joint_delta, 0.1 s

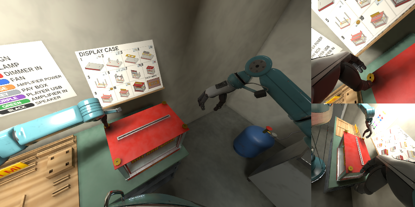R joints 54 48 -39 94 91 -89 -41, 450 -249 428, -5 -5 -100, 23 97 -6, 38, tips 15 20 124, 21 73 125, 4 73 126. L joints 51 49 -66 118 27 -97 93, 444 266 326, 0 0 -100, -82 -57 0, 38, tips 15 -20 124, 21 -73 125, 4 -73 125. Torso joints 563. Base. Head 0 45. Camera 96 0 804, 71 0 -70, 0 -100 0

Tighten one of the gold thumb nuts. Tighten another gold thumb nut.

R507464482459513474407501t500501500i500500500m500500500 L500500500500500500500501t500500500i500500500m500500500 E501500
